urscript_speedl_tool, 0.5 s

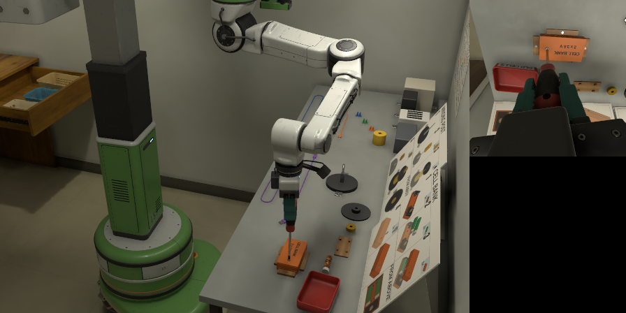R 134 813 1116, 5 100 0, 10 0 99, 32. Base. Camera 1008, -1 50 87, 100 1 0

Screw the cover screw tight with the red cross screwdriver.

speedl(in_tool([-0.002, 0.005, 0.006, 0.07, 0.00, 1.33]), a=5)
rq_move(196)
set_base([0.000, 0.000, 0.000])
